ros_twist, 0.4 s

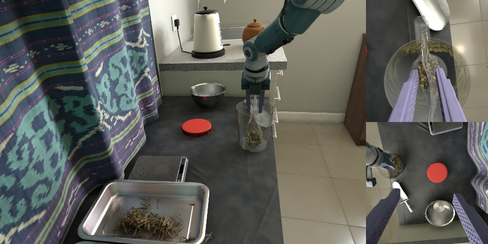R 347 47 492, -1 5 -100, 98 -21 -2, 80. L 170 65 136, -1 -34 -94, -100 3 0, 26. Camera 179 853 516, 26 -84 -47, -97 -25 -9

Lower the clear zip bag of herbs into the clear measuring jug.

right_twist: {linear: {x: 0.000, y: 0.000, z: 0.000}, angular: {x: 0.00, y: 0.00, z: 0.00}}
right_gripper: {position: 0.080}
left_twist: {linear: {x: 0.000, y: 0.005, z: 0.085}, angular: {x: 0.00, y: 0.00, z: 0.00}}
left_gripper: {position: 0.066}
